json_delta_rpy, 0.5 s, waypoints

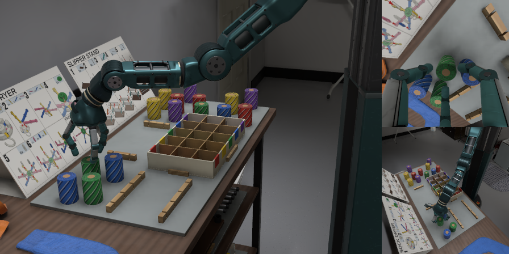R 679 112 107, 8 0 -100, -100 6 -8, 59, tips 0 -38 153, 33 19 153, -33 19 153. Base. Camera 341 1418 729, 4 -92 -39, -100 -3 -2

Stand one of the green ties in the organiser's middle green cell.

{"arm": {"position": {"x": -0.1, "y": 0.2, "z": -26.2}, "rotation": {"roll": 0.0, "pitch": -0.1, "yaw": 0.1}, "grip": 0.23, "thumb": {"thumb_x": 0.0, "thumb_y": 7.6, "thumb_z": 0.0}, "index": {"index_x": -8.6, "index_y": -4.5, "index_z": 0.0}, "middle": {"middle_x": 7.2, "middle_y": -4.3, "middle_z": 0.0}}, "base": {"forward": -0.1, "left": 0.0, "turn_left": 0.0}}
